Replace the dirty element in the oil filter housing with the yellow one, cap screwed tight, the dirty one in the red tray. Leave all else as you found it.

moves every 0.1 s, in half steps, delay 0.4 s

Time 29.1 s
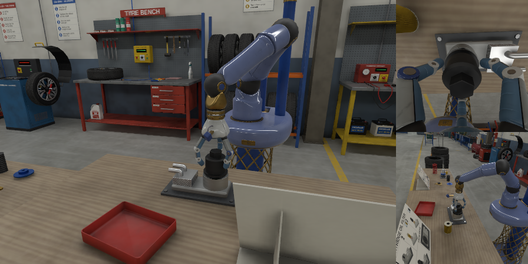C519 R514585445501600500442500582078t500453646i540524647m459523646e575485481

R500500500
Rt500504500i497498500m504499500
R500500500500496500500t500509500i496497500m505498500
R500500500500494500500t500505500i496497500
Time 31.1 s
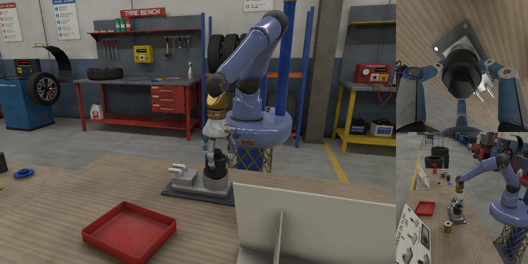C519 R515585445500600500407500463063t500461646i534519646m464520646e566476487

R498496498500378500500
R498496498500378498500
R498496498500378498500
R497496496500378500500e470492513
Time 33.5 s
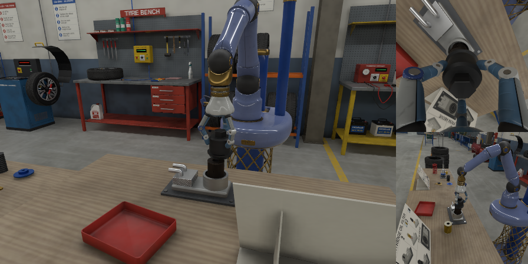C519 R521566447500600499599500490063t500461646i534519646m464520646e549460509

R601532521502614500500
R580552517502612500500e550510483
R550576510500612500500
R530594507500612500500t500520494i477487491m525485491
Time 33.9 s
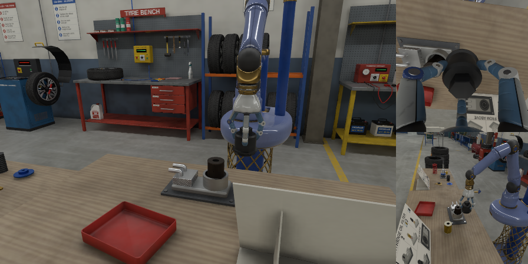C519 R542567451499600499569500428063t500461646i533519646m464520646e557457513

R511606504500608500500
R500606502500600500500
R498582500498574500500
R496554503498546500500
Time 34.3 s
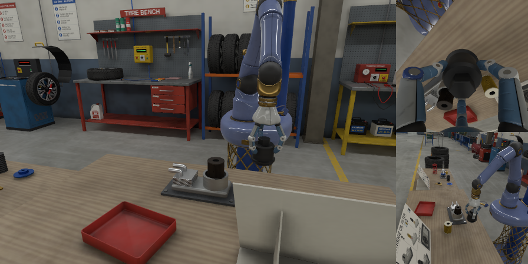C519 R557580454499600500495500400063t500461646i533519646m464520646e568459510

R496532503498522500500
R498520500
R500510500
hold
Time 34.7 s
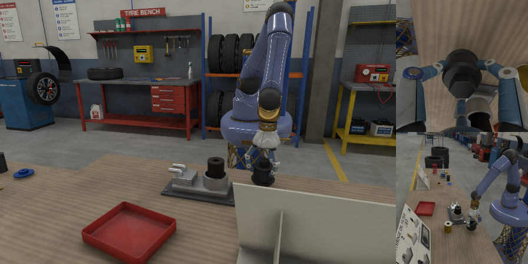C519 R558600454499600501436500423063t500461646i534519646m464520646e574470495

hold
hold
Rt500511498i488493497m513492497
R500498500t500501500i500500501m501500500
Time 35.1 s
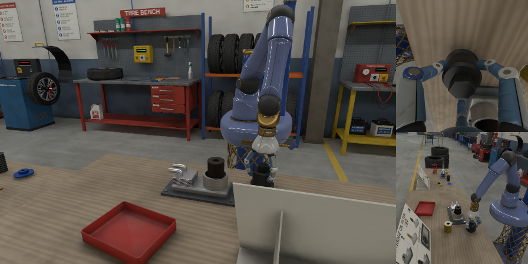C519 R558603454499600500433500426063t500461646i534519646m464520646e574472493

Rt500499500i501500500m499500500
Rt500499500i501501500m499501500
Rt500498500i501501500m499501500
R500496500t500498500i502501500m498501500
R500482498500506500500t500493500i506504500m494504500
R500464498500514500500m495503500
R500432500494534501500m498502500
R498408500489558504500
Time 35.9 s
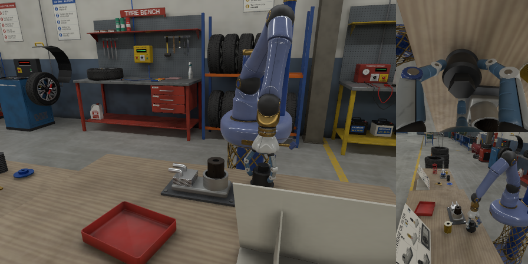C519 R558603454499600500433500425069t500458647i536520647m461521646e574472493

R486398500482578503500
R469404499476590502500
R444422495471596499500
R420444494469598497500
